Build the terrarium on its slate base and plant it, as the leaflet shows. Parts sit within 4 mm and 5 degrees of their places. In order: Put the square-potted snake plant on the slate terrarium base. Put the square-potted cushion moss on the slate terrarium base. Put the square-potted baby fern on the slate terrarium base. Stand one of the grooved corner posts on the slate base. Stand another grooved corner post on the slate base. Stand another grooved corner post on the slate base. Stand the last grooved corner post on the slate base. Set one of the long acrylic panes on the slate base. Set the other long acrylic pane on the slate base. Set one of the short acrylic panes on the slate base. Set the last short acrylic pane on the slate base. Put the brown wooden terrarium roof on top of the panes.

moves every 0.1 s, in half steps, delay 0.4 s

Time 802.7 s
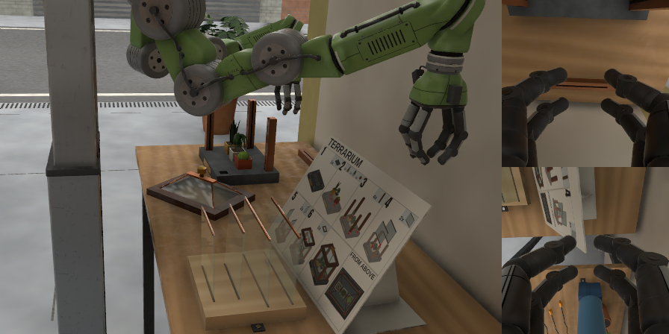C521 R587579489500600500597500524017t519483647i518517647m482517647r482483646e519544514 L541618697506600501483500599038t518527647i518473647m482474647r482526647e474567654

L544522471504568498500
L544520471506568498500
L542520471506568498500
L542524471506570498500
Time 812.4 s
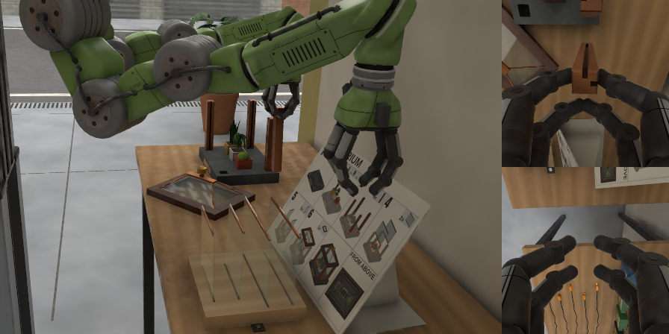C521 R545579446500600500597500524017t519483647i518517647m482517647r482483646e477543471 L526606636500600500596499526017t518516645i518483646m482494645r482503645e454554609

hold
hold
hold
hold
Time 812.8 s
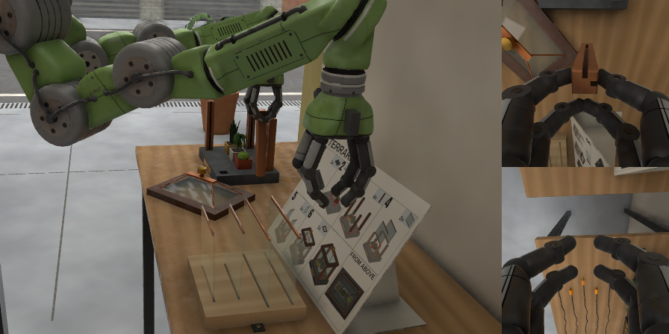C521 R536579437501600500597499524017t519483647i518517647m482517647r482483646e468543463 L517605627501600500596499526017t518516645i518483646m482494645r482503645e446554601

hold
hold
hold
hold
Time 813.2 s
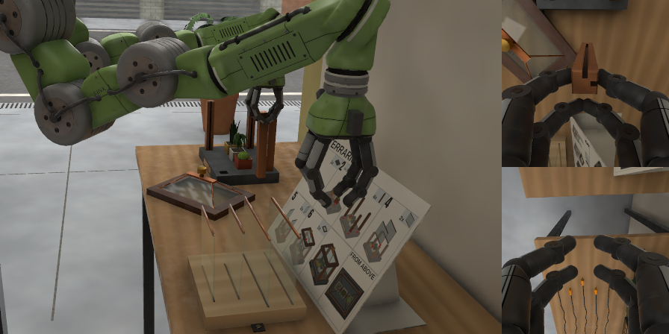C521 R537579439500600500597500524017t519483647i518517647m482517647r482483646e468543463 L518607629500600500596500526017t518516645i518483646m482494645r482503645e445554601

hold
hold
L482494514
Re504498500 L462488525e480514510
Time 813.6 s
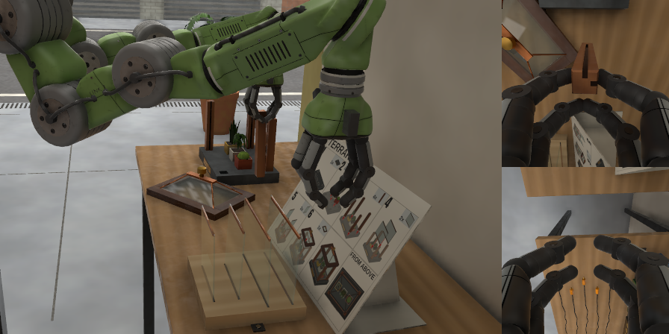C521 R536579437500600500597500524017t519483647i518517647m482517647r482483646e468543463 L517606628501600500596499526017t518516645i518483646m482494645r482503645e445554601

L441484539
L429482549500498500500
L421480559
L421484561
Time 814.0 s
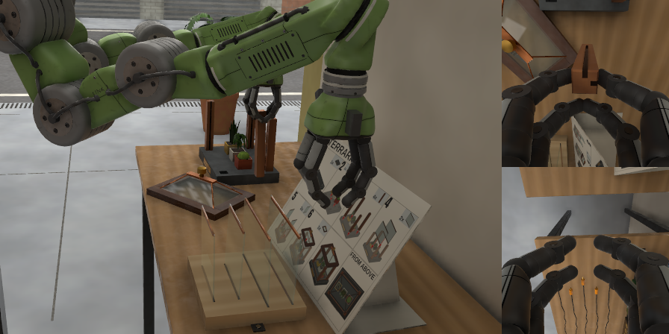C521 R537579438500600500597500524017t519483647i518517647m482517647r482483646e468543463 L514605631501600500596499526017t518516645i518483646m482494645r482503645e443555602

L429498555
L441516543
L464530526
L484532510500498502500
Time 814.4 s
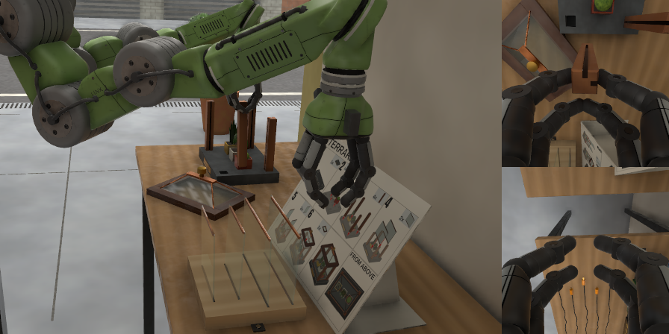C521 R536579438500600500597500524017t519483647i518517647m482517647r482483646e468543463 L500601642501600500596498527017t518516645i518483646m482494645r482503645e433556604

L494522502
hold
hold
hold
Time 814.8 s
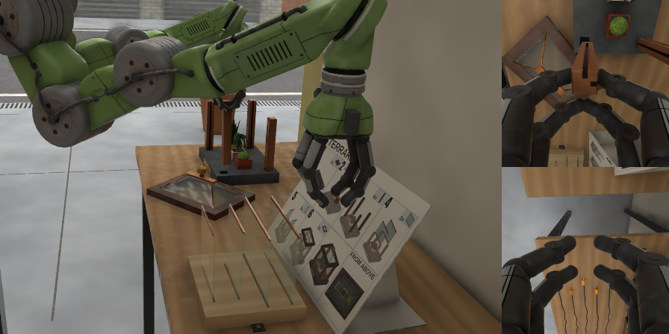C521 R536579438500600500597500524017t519483647i518517647m482517647r482483646e468543463 L492606648501600500596499528017t518516645i518483646m482494645r482503645e428559606

L494510506
L490520510
L490522508
L494518504
L498516500
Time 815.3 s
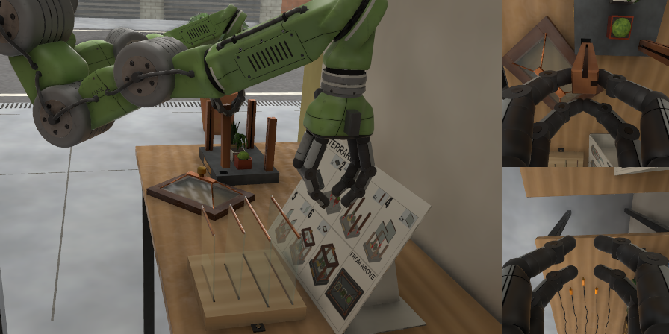C521 R536579438500600500597500524017t519483647i518517647m482517647r482483646e468543463 L492608648500600500596500528017t518516645i518483646m482494645r482503645e428560606

L500516500
L502518496502502502500
L502524494504500504500
L504526494504500504500
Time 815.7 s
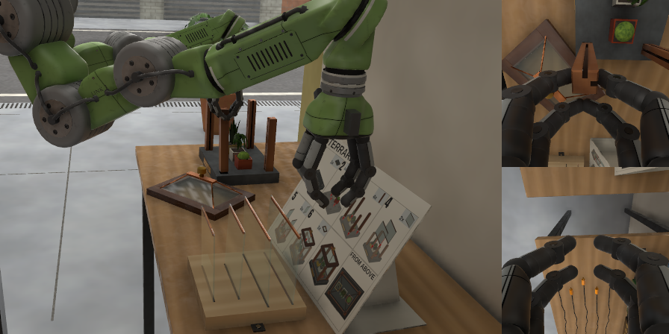C521 R536579438500600500597500524017t519483647i518517647m482517647r482483646e468543463 L490612649500600500596500528017t518516645i518483646m482494645r482503645e427563606

L504526494504500504500
L502514496
hold
hold
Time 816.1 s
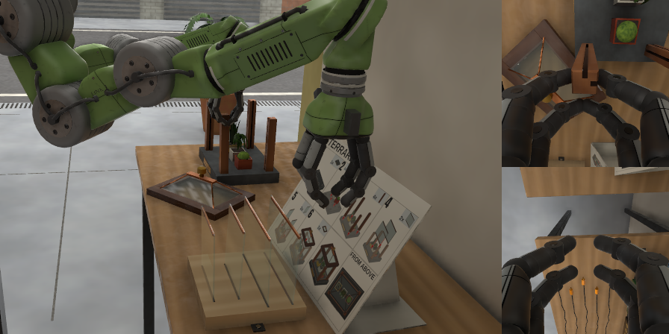C521 R536579438500600500597500524017t519483647i518517647m482517647r482483646e468543463 L491617648498600502596501528017t518516645i518483646m482494645r482503645e428565605

Lt500477489i500535480m500533478r500467477
Lt500492497i500513495m500512494r500488494
Lt500501500i500500501m500499500r500501500
Lt500501500i500499500
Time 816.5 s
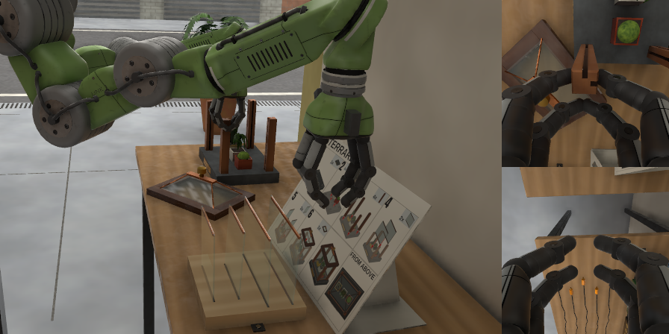C521 R536579438500600500597500524017t519483647i518517647m482517647r482483646e468543463 L492619648497600503596502528017t518515645i518483646m482494645r482503645e429566605

Lt500501500i500499500m500499500r500501500
Lt500502499i500499499m500499499r500501499
Lt500506500i500495500m500494500r500506500
Lt500513500i500489499m500484500r500517500
Lt500511501i500491500m500484501r500520501
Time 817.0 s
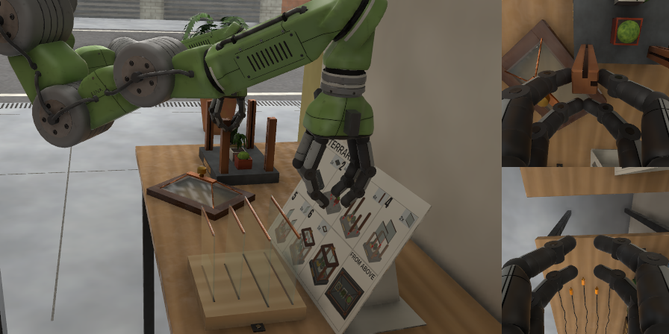C521 R536579438500600500597500524017t519483647i518517647m482517647r482483646e468543463 L492620648497600503596502528021t518518646i518480647m482491646r482505646e429566605

Lt500505501i500496500
L498494500t500499500i500501500
L498474502t500496500
L500452496t500497500i500502500
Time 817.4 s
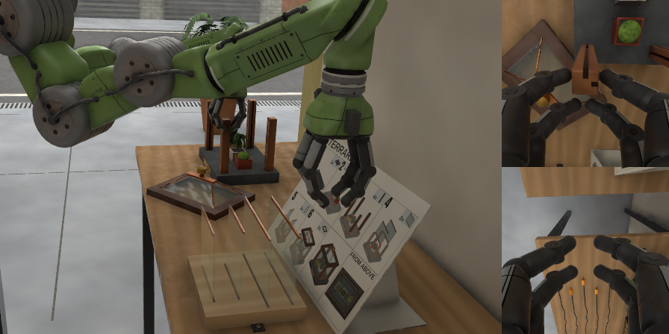C521 R536579438500600500597500524017t519483647i518517647m482517647r482483646e468543463 L492620648497600503596502528037t518527646i518474646m482483646r482514646e429566605

L506444466500500498500m500499500
L513450430
L519464404500500496500
L523480390
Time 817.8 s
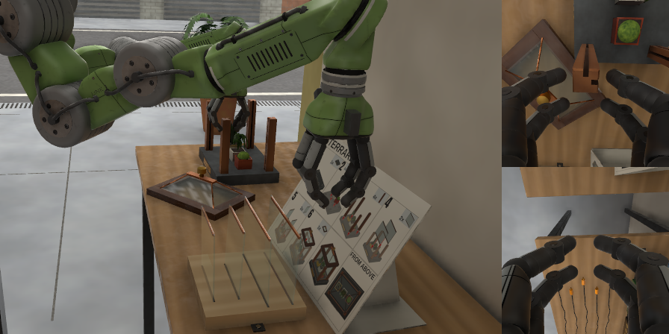C521 R536579438500600500597500524017t519483647i518517647m482517647r482483646e468543463 L492616648497600503596502528039t518527646i518473646m482474647r482526647e429564605

L524492386498502496500
L524496386498502496500
L524498388498502496500
L524496388498500496500
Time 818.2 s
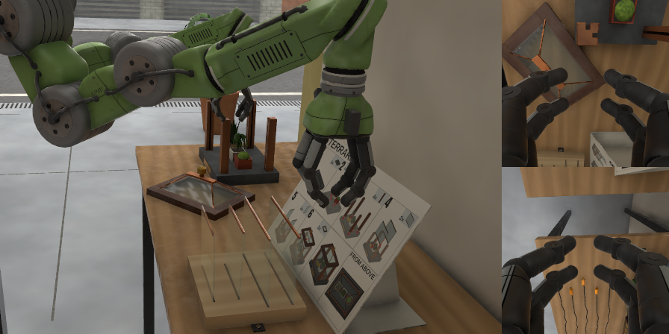C521 R536579438500600500597500524017t519483647i518517647m482517647r482483646e468543463 L496607633499600504596499528037t518526646i518474646m482474647r482526647e428562597

L524496388498500496500
L524496388498500496500
L524496388498502494500
L524496388
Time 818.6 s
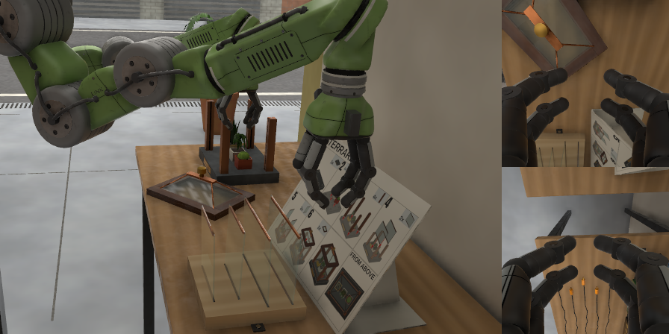C521 R536579438500600500597500524017t519483647i518517647m482517647r482483646e468543463 L502607609502600504596497527037t518526646i518474646m482474647r482526647e428564588

L526496388498500494500
L524496388500500494500
L524496388
L524494388498502494500
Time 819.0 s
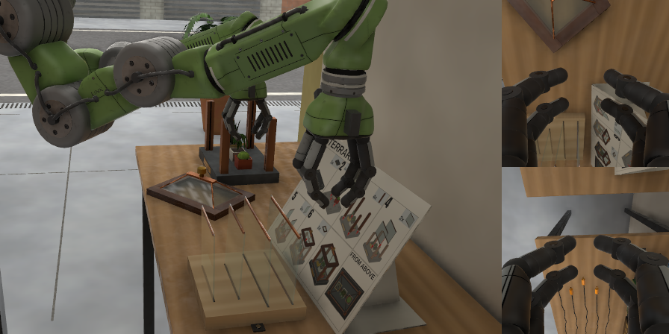C521 R536579438500600500597500524017t519483647i518517647m482517647r482483646e468543463 L507606586505600504596494526037t518526646i518474646m482474647r482526647e431566580

L524494388
L523494390498500494500
L524496388498500494500
L523496390498502494500
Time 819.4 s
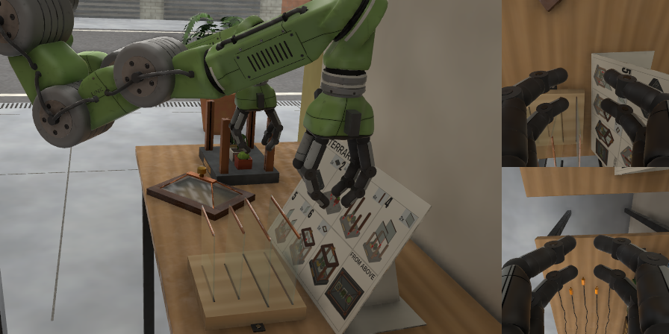C521 R536579438500600500597500524017t519483647i518517647m482517647r482483646e468543463 L513605562508600504596491526037t518526646i518474646m482474647r482526647e436566570

L523496390498502494500
L525498390498502492500
L523506394
L521514404498500494500
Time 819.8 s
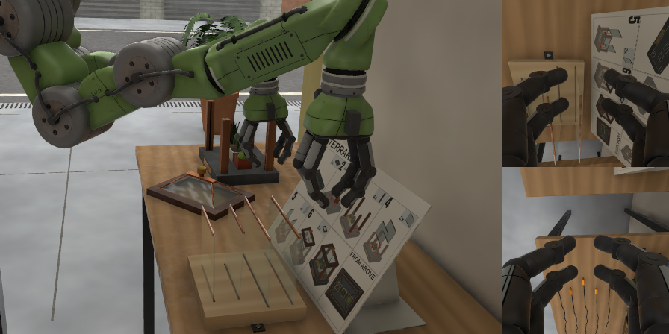C521 R536579438500600500597500524017t519483647i518517647m482517647r482483646e468543463 L519605538511599504596488526037t518526646i518474646m482474647r482526647e443564559

R496498502 L513528436
L506536468
L500526494
hold
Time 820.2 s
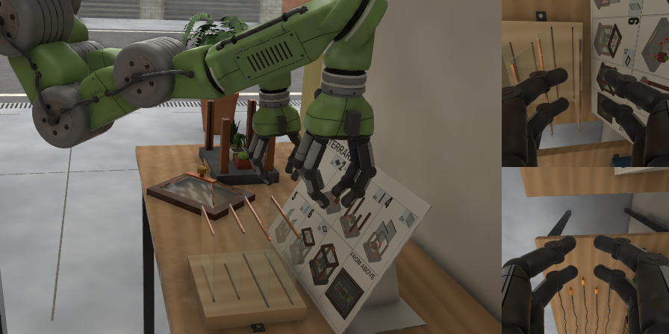C521 R536579438500600500597500524017t519483647i518517647m482517647r482483646e468543463 L525606515514599504596486525037t518526646i518474646m482474647r482526647e449560546

hold
L498498504500500498500
L498502502t500498500i500502500m500503500r500497500
L498512502t500492500i500508500m500505500r500495500
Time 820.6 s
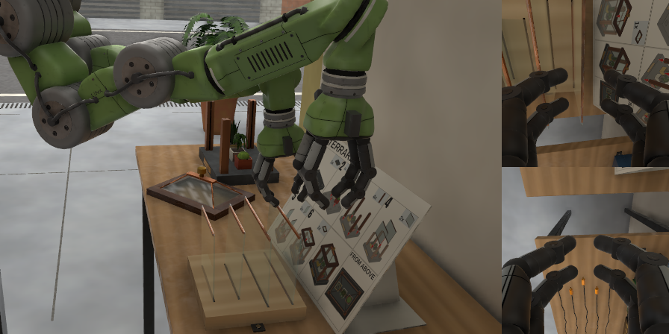C521 R536579437500600500597500524017t519483647i518517647m482517647r482483646e468543463 L526611508515599504596484525037t518526646i518474646m482474647r482526647e450562544

L500522502t500496500i500504500r500495500
L500528502502500498500t500496500i500504500m500505500r500495500
L500528502t500496500i500504500m500505500r500495500
L498530502t500498500i500501500m500502500r500498500
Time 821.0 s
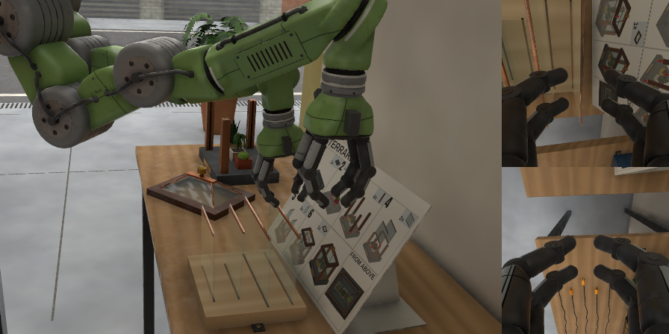C521 R536579438500600500597500524017t519483647i518517647m482517647r482483646e468543463 L526612509516599504595484525035t518525646i518475646m482475647r482525647e450562544

L498528502t500492497i500512496m500512496r500488495
L496526502t500499500i500501500m500502500r500498500
L496522502t500494498i500509497m500510497r500490497
L496514502t500486494i500519491m500520491r500480491
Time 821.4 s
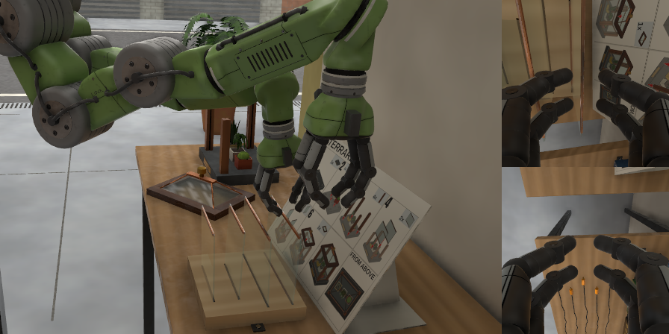C521 R536579438500600500597500524017t519483647i518517647m482517647r482483646e468543463 L527618509517599505595483525023t518519646i518480646m482480647r482519647e450565544

Lt500498500i500503500m500504499r500497499
Lt500506503i500492504m500491504r500509504
Lt500510504i500488505m500488504r500512504
Li500491503m500490503r500509503
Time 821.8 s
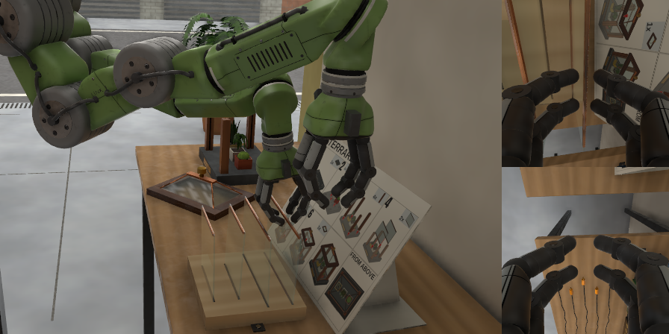C521 R536579438500600500597500524017t519483647i518517647m482517647r482483646e468543463 L527623509517599505595483525011t518514645i518487644m482488645r482512645e449567544

Lt500502501i500497501m500497501r500503501
L498498504
L496496504t500499500i500501500m500501500r500499500
hold
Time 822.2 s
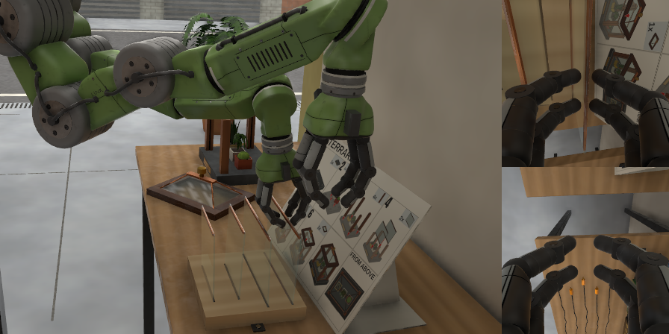C521 R536579438500600500597500524017t519483647i518517647m482517647r482483646e468543463 L527624509517598505595483525017t518517646i518484646m482484646r482516647e449567544

hold
hold
Lt500495500i500505500m500506500r500494500
hold
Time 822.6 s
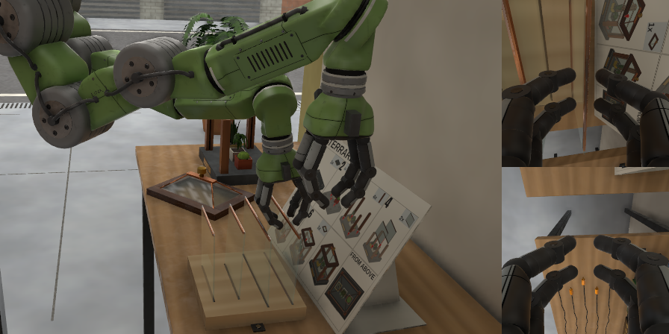C521 R536579438500600500597500524017t519483647i518517647m482517647r482483646e468543463 L527624509517598505595483525019t518517647i518482647m482482647r482518647e449567544

Lt500495500i500506500m500506500r500494500
Lt500495500i500506500m500506500r500493500
Lt500495500i500506500m500506500r500494500
Lt500495500i500506500m500506500r500493500
Lt500495500i500506500m500506500
